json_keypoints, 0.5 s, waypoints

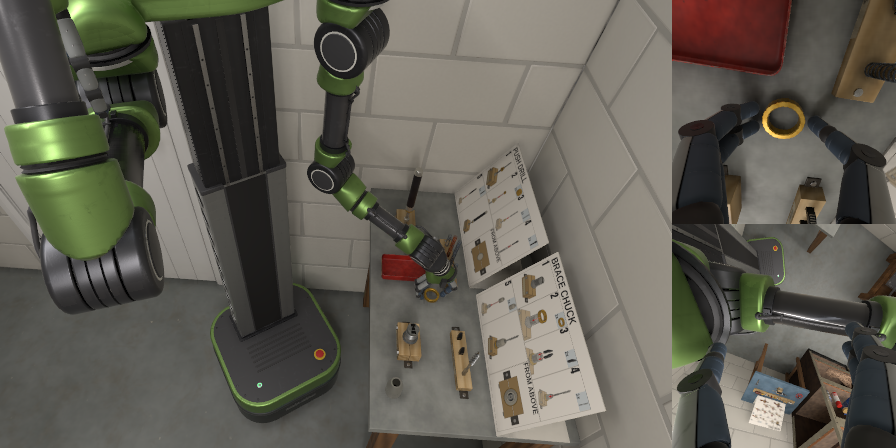R 213 -266 1704, 0 0 -100, 100 0 0, 126, tips 0 -75 146, 12 74 147, -12 74 147. L 344 424 818, -1 -1 -100, 48 88 -2, 53, tips 0 35 145, 12 -35 146, -12 -35 146. Camera 796 -236 2034, -53 34 -78, 49 87 4
{"right": {"points": [212.8, -265.8, 1824.5, 139.6, -265.7, 1704.6, 285.7, -265.7, 1704.4], "thumb": [0.0, -74.8, 145.6], "index": [11.5, 73.6, 146.7], "middle": [-11.5, 73.6, 146.7]}, "left": {"points": [345.7, 426.0, 937.7, 362.1, 456.2, 817.0, 326.8, 392.3, 818.3], "thumb": [0.0, 35.3, 145.3], "index": [11.5, -35.0, 146.4], "middle": [-11.5, -34.7, 146.2]}}

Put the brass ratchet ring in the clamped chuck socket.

{"right": {"points": [213.0, -266.0, 1824.4, 139.8, -265.8, 1704.5, 285.9, -266.0, 1704.3]}, "left": {"points": [345.5, 425.8, 937.8, 358.6, 450.1, 817.3, 329.9, 398.1, 818.3], "thumb": [0.0, 27.6, 145.4], "index": [11.5, -27.7, 146.5], "middle": [-11.5, -27.4, 146.3]}}
